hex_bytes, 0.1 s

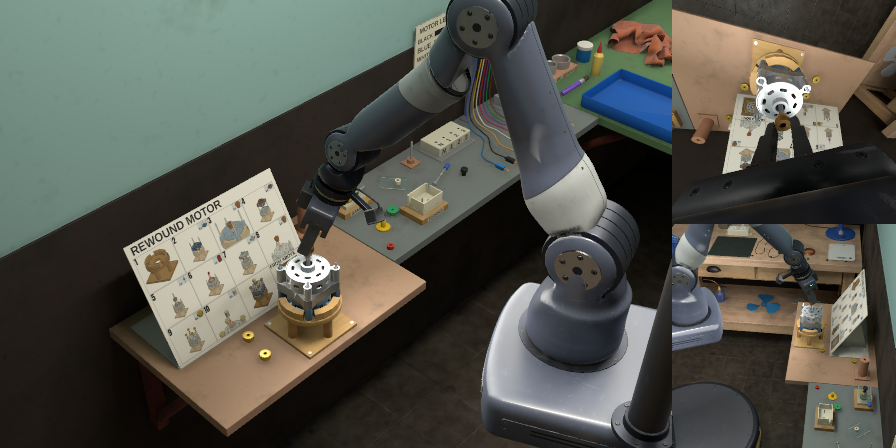R -57 991 1215, -34 93 9, -26 0 -96, 21. Base. Camera 1189, -1 62 79, 100 1 0

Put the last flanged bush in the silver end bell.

81E800841800800800E79800800800
